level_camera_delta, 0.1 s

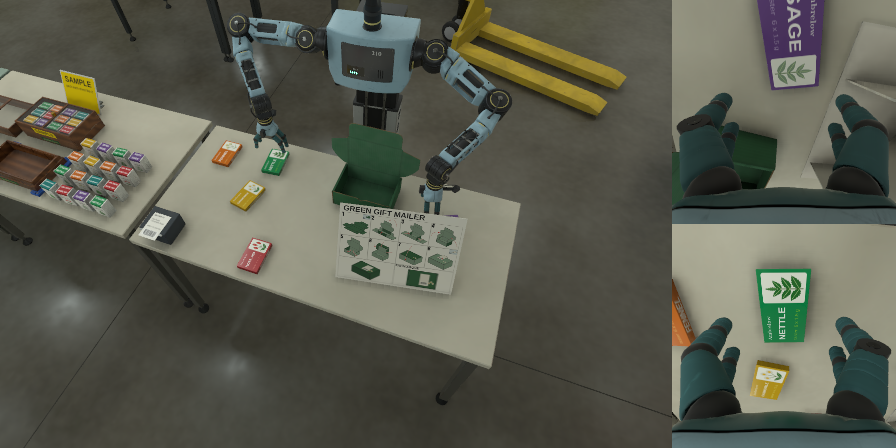R -332 1274 1274, 0 100 0, 96 0 -28, 107, tips 19 -62 131, 19 62 131, -19 62 131, -19 -62 131. L 295 1278 926, -1 100 0, -6 0 -100, 107, tips 18 62 131, 19 -62 131, -19 -62 131, -19 62 131. Base. Camera 2190, -4 83 56, 100 4 0

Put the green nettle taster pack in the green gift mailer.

R499500500500500500501t500500500i500500500m500500500r500500500 L558499486500489500501t500500500i500500500m500501500r500500500 B500500500
